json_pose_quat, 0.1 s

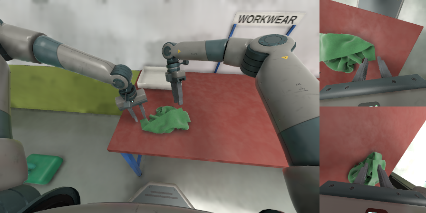R 570 -61 100, -41 -23 -88, -77 -43 47, 36. L 479 142 52, 5 -12 -99, -41 90 -14, 36. Base. Head 5 47. Camera 135 8 521, 68 6 -73, 8 -100 0
{"right": {"position": [0.570, -0.061, 0.100], "rotation": [0.208, 0.837, -0.491, -0.122], "gripper": 0.036}, "left": {"position": [0.479, 0.142, 0.052], "rotation": [0.013, -0.212, 0.975, -0.067], "gripper": 0.036}, "base": [0.000, 0.000, 0.000], "head": [0.085, 0.819]}

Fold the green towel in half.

{"right": {"position": [0.569, -0.062, 0.097]}, "left": {"position": [0.479, 0.141, 0.049]}}
